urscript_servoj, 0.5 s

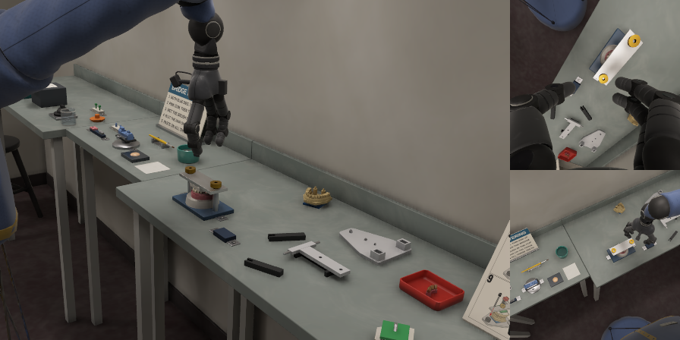R joints 130 38 -117 129 -70 23 141, 590 -162 1009, 1 0 -100, 80 60 1, 65, tips 0 -45 172, 15 43 172, -15 42 172. Torso joints 587. Camera -23 -1300 1413, 52 78 -34, 84 -54 4
servoj([2.2717, 0.6555, -2.0380, 2.2435, -1.2290, 0.4027, 2.4616])
rq_move(146)
set_thumb([0.000, -0.045, 0.172])
set_index([0.015, 0.043, 0.172])
set_middle([-0.015, 0.042, 0.172])
set_torso([0.587])

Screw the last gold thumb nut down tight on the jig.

servoj([2.2829, 0.6545, -2.0375, 2.2445, -1.2297, 0.4204, 2.4629])
rq_move(148)
set_thumb([0.000, -0.044, 0.171])
set_middle([-0.015, 0.043, 0.173])
